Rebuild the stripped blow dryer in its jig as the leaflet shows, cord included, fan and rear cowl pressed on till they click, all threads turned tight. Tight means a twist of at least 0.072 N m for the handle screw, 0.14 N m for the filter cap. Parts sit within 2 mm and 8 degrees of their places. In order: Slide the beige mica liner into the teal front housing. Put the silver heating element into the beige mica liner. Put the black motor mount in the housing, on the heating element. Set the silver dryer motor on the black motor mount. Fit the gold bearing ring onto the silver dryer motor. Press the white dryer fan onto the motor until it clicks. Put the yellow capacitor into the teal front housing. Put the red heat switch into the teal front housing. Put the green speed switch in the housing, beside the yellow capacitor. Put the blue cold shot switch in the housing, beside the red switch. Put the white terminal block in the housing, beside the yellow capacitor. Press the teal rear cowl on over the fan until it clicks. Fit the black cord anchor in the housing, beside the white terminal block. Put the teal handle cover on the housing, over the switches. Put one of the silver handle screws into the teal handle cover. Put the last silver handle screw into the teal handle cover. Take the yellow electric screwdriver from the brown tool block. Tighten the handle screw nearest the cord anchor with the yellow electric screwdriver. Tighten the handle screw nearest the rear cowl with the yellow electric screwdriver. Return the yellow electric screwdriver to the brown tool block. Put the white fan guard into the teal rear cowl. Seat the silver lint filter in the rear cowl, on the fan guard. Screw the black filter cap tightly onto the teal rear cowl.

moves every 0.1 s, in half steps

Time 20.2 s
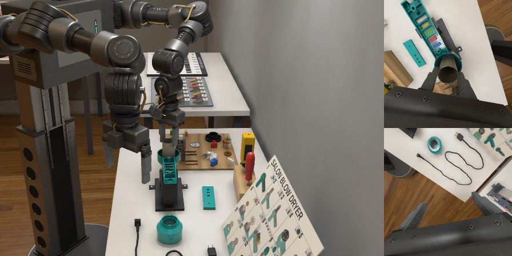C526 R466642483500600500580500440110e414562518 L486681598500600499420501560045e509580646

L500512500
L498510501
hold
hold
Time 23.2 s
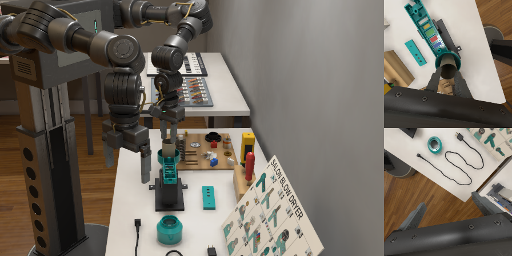C526 R466642483500600500580500440110e414562518 L486677598500600500420500560032e508578646

L500522500
L500542500
L501552502
L501560502
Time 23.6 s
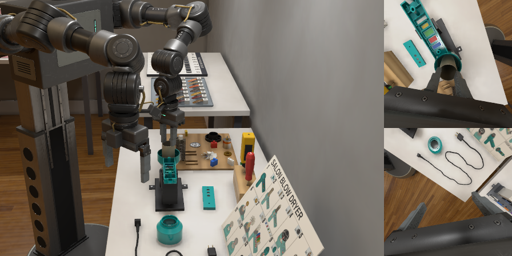C526 R465642483500600500580500440110e414562518 L485681598501600500420501560032e508581645

L501564502
L501564502
R504502499 L501564502
L501562502
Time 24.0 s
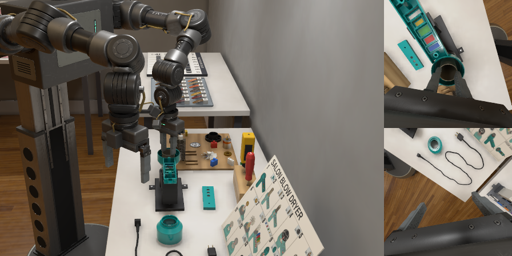C526 R466642483500600500580500440110e414562518 L485690598501600500420501560032e508588644

L501562502
L501560502
L501552502
L501538502
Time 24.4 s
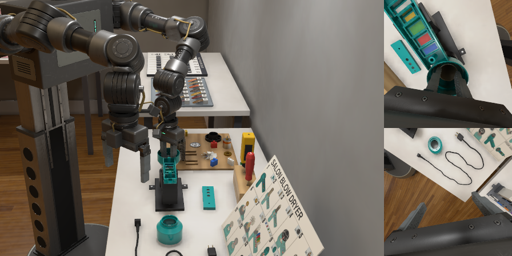C526 R465642483500600500580500440110e414562518 L486698598501600500420501560032e507594643

L501530502
hold
L501526502
L501518502
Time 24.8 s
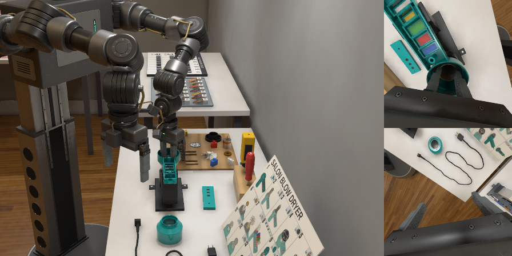C526 R465642483500600500580499440110e414562518 L486698598501600500420501560032e507594643

L501514502
L501510502
L501508502
hold
hold
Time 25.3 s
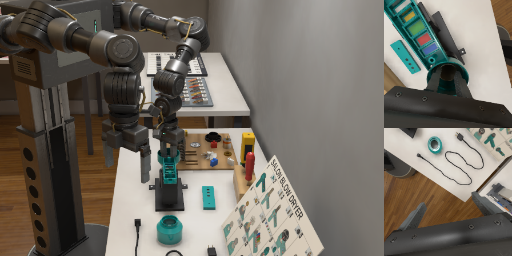C526 R466642483500600500580500440110e414562518 L486698598501600500420501560032e507594643

L501478502
L501444502
L503406508e515424518
L504394522500498500500e517414530
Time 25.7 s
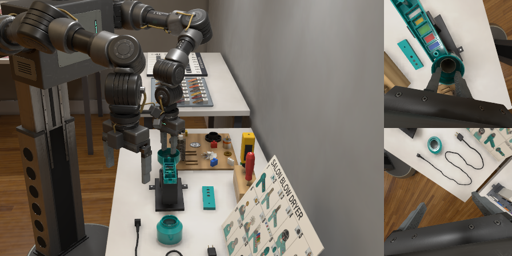C526 R466642483500600500580500440110e414562518 L486686599500600500420500560032e508587645

L509410554500494500500e528426554
L516440586500490500508
L524480608501488502500
L525510617501488502500
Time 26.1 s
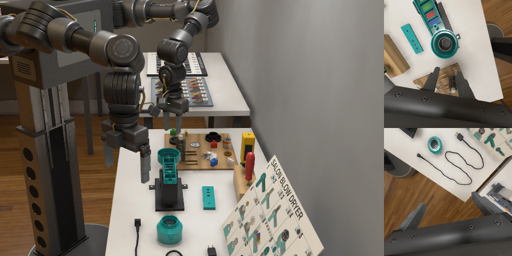C526 R466642483500600500580500440110e414562518 L489676615500600500416500555040e515576659

L523528619501488502500
L523530617500490500500
L523532617502490499500
L519532612502490499500e520518597
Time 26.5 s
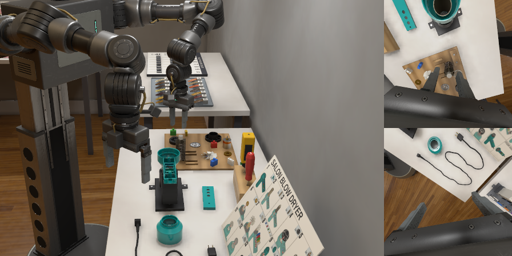C526 R466642483500600500580500440110e414562518 L494682638500600500413500549040e522580679

L514540582500492500500
L508544546500494500500
L504536518
L503518501
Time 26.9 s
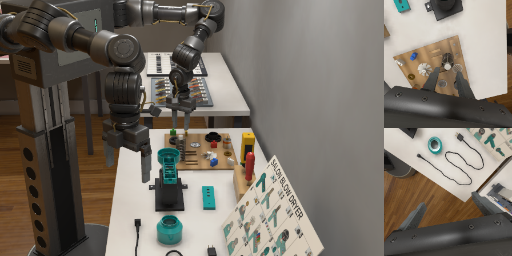C526 R466642483500600500580500440110e414562518 L495689647500600500411500546040e523586689

hold
L497502499
hold
hold
